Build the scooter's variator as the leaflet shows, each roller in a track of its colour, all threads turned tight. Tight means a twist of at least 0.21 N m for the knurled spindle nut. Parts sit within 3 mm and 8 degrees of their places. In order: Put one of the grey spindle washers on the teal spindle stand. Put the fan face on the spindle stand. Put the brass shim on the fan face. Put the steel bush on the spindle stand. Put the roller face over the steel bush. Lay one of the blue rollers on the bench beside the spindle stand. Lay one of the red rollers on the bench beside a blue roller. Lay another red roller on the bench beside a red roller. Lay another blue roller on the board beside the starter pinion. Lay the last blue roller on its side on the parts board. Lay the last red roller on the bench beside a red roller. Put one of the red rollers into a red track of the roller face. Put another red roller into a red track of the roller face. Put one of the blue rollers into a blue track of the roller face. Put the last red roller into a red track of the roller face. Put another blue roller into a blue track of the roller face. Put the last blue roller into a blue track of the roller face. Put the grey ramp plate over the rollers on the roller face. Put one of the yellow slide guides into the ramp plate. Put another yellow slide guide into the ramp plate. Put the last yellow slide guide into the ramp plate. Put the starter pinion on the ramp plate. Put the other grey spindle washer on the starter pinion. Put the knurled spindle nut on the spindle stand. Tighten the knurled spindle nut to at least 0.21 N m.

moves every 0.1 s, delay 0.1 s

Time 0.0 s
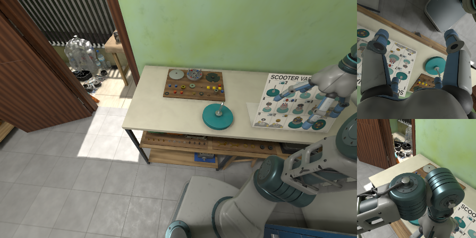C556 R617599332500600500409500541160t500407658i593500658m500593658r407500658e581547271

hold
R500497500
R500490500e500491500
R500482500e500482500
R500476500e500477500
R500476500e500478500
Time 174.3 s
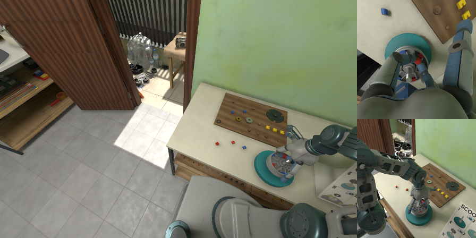C556 R625658304506599513592500461014t500484658i614500646m500518658r393500650e595548246

Rt500496500i502500499m500503500r497500498
Ri505500496m500501500r491500494
Rt500499500i506500495m500499500r491500494
Rr493500495
hold
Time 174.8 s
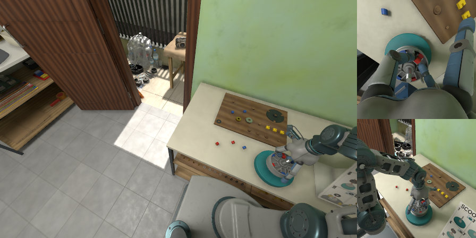C556 R625658304506599513592500461020t500481658i619500643m500520658r385500645e595548246

hold
R500492500
R498483501
R489476504500496500500i501500499r497500498
R477476509499491500500i502500498r496500497
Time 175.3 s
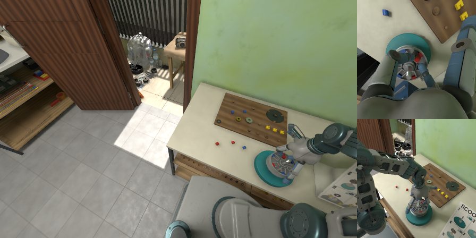C556 R625654304506599514592500461020t500481658i620500641m500519658r383500643e593547242

R461488516497485501500i503500498r495500496
R448504521496480501500
R442515523496477501500i502500498r497500498
R440518523496477501500
R440518524496477501500r499500499
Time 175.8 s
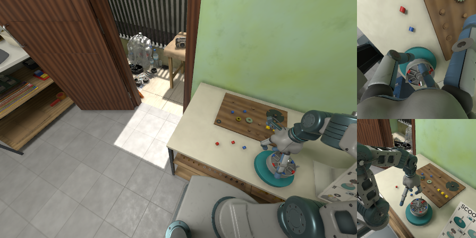C556 R600653314501600509600499493020t500480658i623500639m500519658r377500639e591547250

R440517524496476500500
R440517524497476500500
R441517523497477500500
R446519521497479500500
R453520518498482499500
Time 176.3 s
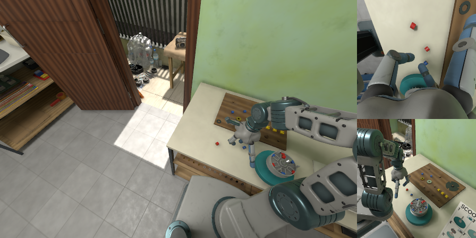C556 R569662326499600502594500535020t500480658i624500638m500519658r376500638e583549275

R467523513499488499500
R481525508500493500500e485510525
R493521503500497501500e493510515
R499513500
R500506500
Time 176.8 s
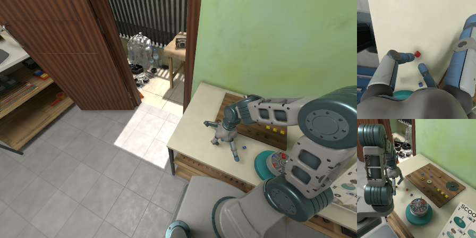C556 R556674331500600500587500550020t500480658i624500638m500519658r376500638e575554288

hold
hold
hold
hold
hold
hold
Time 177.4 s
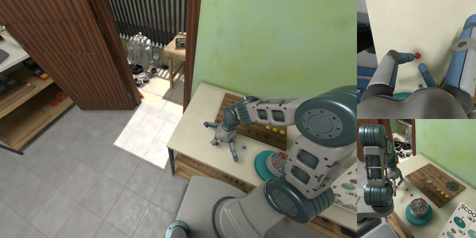C556 R556674331500600500587500550020t500480658i624500638m500519658r376500638e575554288

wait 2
R500505500500499500500t500497500m500503500
R500510500
R500513499m500503500
R500513500
R501511499
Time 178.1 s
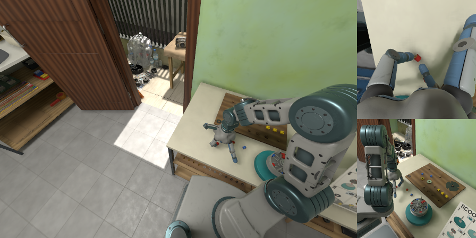C556 R556680331500600500586500550026t500478658i624500638m500522658r376500638e574556292

R500508500
hold
hold
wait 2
Rt500506500m500495500
hold
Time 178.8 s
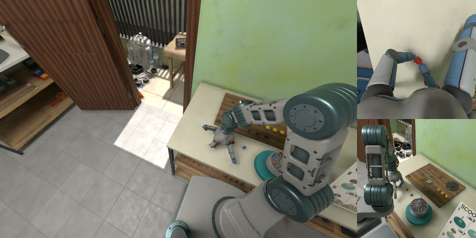C556 R556681331500600500586500550026t500478658i624500638m500522658r376500638e573557293

Rt500506500m500495500
Rt500506500m500494500
Rt500506500m500495500
Rm500494500
Rt500503497m500495497r501500501
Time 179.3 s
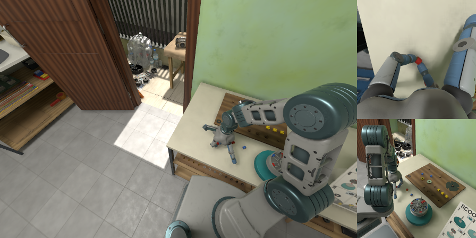C556 R556681331500600500586500550011t500486659i624500638m500516659r376500638e573557293

Rt500505496i496500503m500493495r504500503
Ri494500505r506500505
Rt500504498i493500506r507500506
Ri493500505r507500505
Ri493500505m500493497r507500505
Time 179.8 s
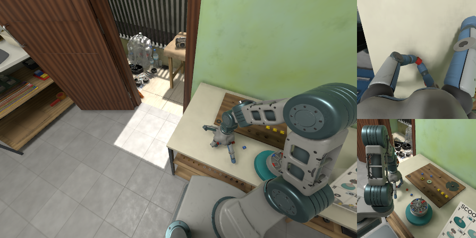C556 R556681331500600500586500550010t500487657i617500644m500516657r383500644e573557293

Ri493500505r506500505
R500499500i494500504r507500504
R501493500
R501484500i496500502r501500501
R501471500500499500500r501500501
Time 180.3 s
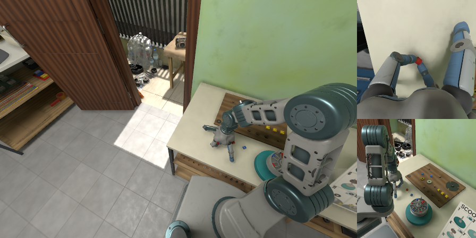C556 R557678330500600500586500550010t500487657i608500650m500516657r392500650e574555291

R504461499500498500500
R516457496501492500500r500500499
R530460493501486501500r500500499
R545468490501479502500r501500500
R555476488502474502500
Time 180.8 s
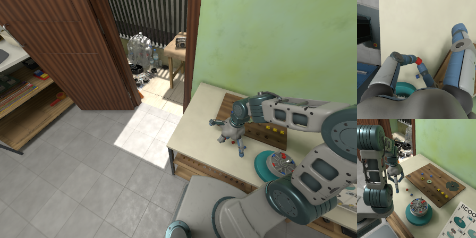C556 R568658328498600502575500566010t500487657i606500651m500516657r392500650e585549272

R559480483502471502500
R559482478502470503500
R556482471501469503500
R553483465501469503500
R548484460501469503500
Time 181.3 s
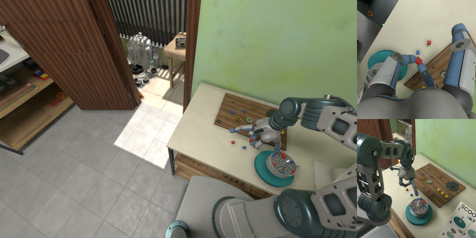C556 R598648315491600503529500596010t500487657i606500651m500516657r393500650e592547252

R543488458500471503500
R536497461500475503500
R529507469499479502500
R518518481499487501500
R508524492499494500500
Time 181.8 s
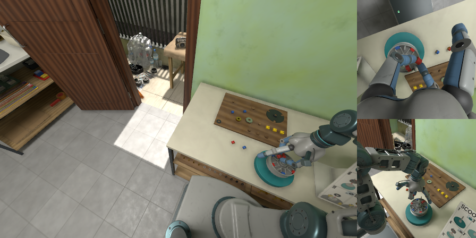C556 R615647298485599499490499599010t500487657i606500651m500516657r393500650e595548244

R502522497
R500514500
R500507500
hold
hold
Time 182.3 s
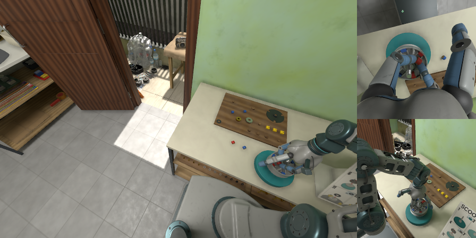C556 R616656296485599498487500599010t500487657i606500651m500516657r393500650e597548247

hold
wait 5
R500503500
R500506500
R500508500
R500507499
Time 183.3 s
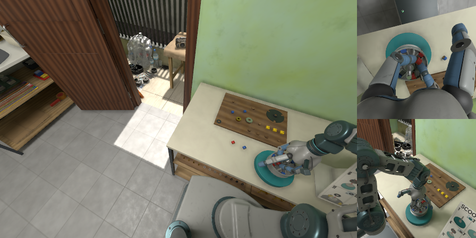C556 R616658296486599498487500599010t500487657i606500651m500516657r393500650e598549248

hold
hold
hold
Rt500502499m500496498
R500499500t500500499m500499500
Rt500498500m500502500
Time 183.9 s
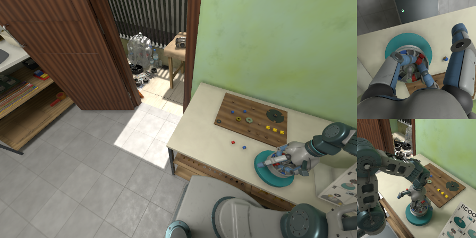C556 R616659296486599498487500599011t500486657i606500651m500516657r393500650e598549249

Rt500496500m500504500
Rt500497500
hold
Rm500502500
hold
Rm500502500
Rt500499501
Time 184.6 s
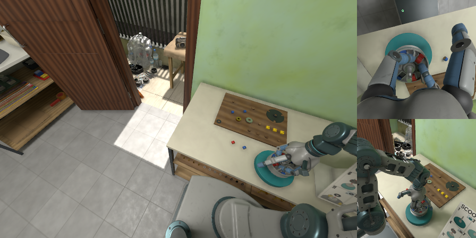C556 R616658296486599498487500599018t500483657i606500651m500520657r393500650e598549249

hold
R500496500t500498501m500502501
R500490500
R495485507t500498500i504500498m500499501r496500498
R487484518501498498500i510500494r490500494
R478492530501496496500i511500492m500498500r487500491
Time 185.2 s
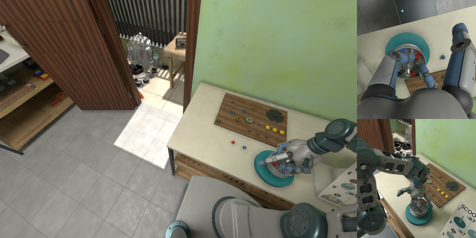C556 R614653299487599498486500599021t500481658i611500648m500520658r389500648e596548247

R471505541501494494500i511500491r489500491
R468516545501493494500i508500493r493500494
R468521544501494494500r496500496e497506541
R473524536501495494500
R479527528502496496500i502500499r498500498
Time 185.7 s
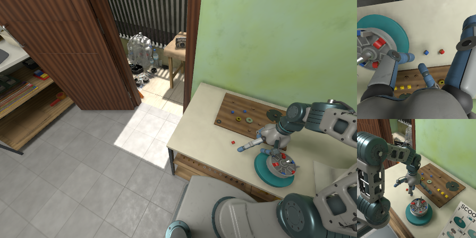C556 R597662322498600499475501597020t500480658i622500639m500519658r377500639e594550266

R486528520502497497500
R493528509i501500499
R498523502
R500517500
R500509500
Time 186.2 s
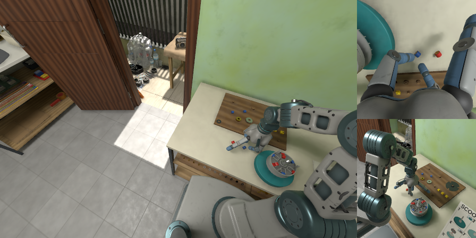C556 R595674326500600500473500596020t500480658i624500638m500519658r376500638e592554279

hold
hold
R500500500
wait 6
R500505500t500497500m500503500
R500510500
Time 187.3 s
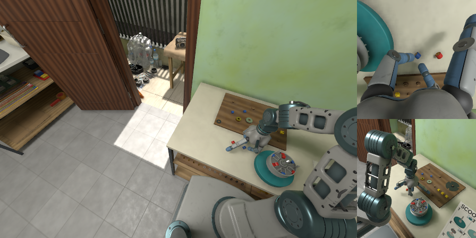C556 R595675326500600500473500596021t500480658i624500638m500520658r376500638e592555280

R501513500
R501514499
R500511499
R500508500
hold
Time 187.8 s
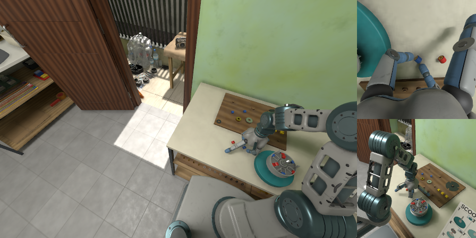C556 R595681326500600500473500596026t500478658i624500638m500522658r376500638e592557284

R500501500
hold
hold
Rt500505500m500494500
hold
Rt500506500m500494500
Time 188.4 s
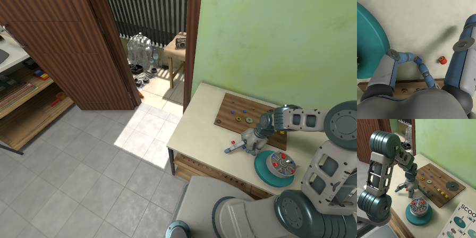C556 R595682326500600500473500596018t500481658i624500638m500518658r376500638e592557284

Rt500506500m500494500
Rt500506500m500494500
Rt500502499m500498499
Rt500503497i499500501m500494496r502500502
Rt500504497i496500504m500492495r507500506
